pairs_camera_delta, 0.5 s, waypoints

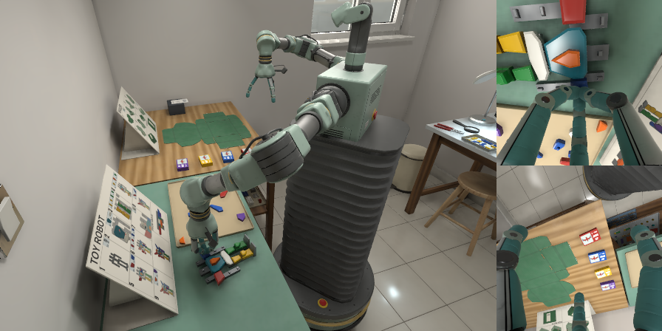R 80 -343 1359, 1 85 53, -55 45 -70, 142, tips 0 -82 147, 71 41 147, -71 41 147. L -140 271 904, 0 84 54, -53 46 -71, 0, tips 0 6 146, 5 -2 146, -4 -2 146. Base. Camera 748, -1 -84 -54

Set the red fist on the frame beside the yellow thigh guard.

R: position x=+0 y=+0 z=-2 rotation rx=+0.1 ry=+0.0 rz=-0.1 | L: position x=+1 y=-26 z=-19 rotation rx=-0.2 ry=+0.2 rz=-0.2 grip=+43 thumb thumb_x=+0 thumb_y=-27 thumb_z=-20 index index_x=-35 index_y=+18 index_z=-32 middle middle_x=+34 middle_y=+20 middle_z=-33 | base forward=+0 left=+0 turn_left=+0.0
